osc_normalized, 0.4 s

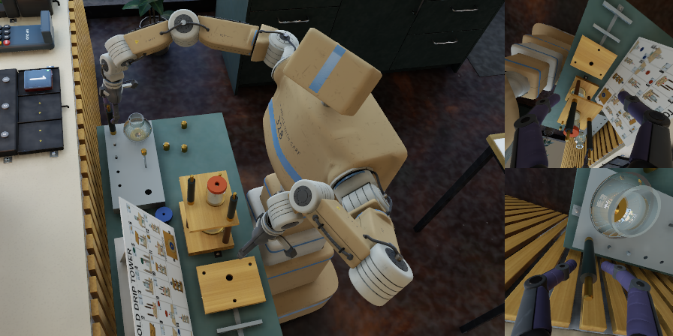R 543 -437 104, 17 3 -98, -15 99 0, 37, tips 0 -27 146, 0 27 146. L 289 241 317, 7 -16 -98, 92 40 0, 90, tips 0 54 146, 0 -53 147. Base. Camera 614 665 1436, -29 -47 -83, -93 35 13

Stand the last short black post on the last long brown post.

[0.000, 0.000, 0.000, 0.000, 0.000, 0.000, 0.66, 0.000, 0.065, 0.000, 0.000, -0.057, 0.005, 0.000, 0.000, 0.000, 0.000, 0.000, 0.000, -0.44, 0.000, 0.000, 0.000, 0.000, 0.000, 0.000, 0.000, 0.000, 0.000]
